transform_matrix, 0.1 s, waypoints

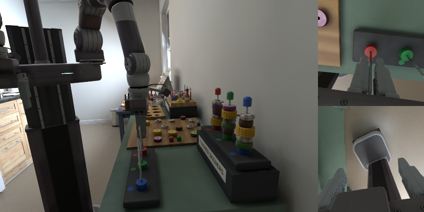R 310 -114 230, 0 0 -100, -26 -97 0, 94. L 437 230 103, -1 0 -100, 82 -57 0, 15. Base. Camera 921 -23 317, -81 55 -23, 57 82 -4
right matrix: 0.966 -0.258 0.000 0.310 -0.258 -0.966 0.000 -0.114 0.000 0.000 -1.000 0.230; gripper: 0.094
left matrix: 0.572 0.820 -0.007 0.437 0.820 -0.572 -0.004 0.230 -0.008 -0.003 -1.000 0.103; gripper: 0.015
base: 0.000 0.000 0.000

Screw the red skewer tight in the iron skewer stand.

right matrix: 0.967 -0.254 0.001 0.310 -0.254 -0.967 0.001 -0.115 0.001 -0.001 -1.000 0.230
left matrix: 0.104 0.995 -0.007 0.438 0.995 -0.104 -0.003 0.230 -0.003 -0.007 -1.000 0.103
base: 0.000 0.000 -0.001
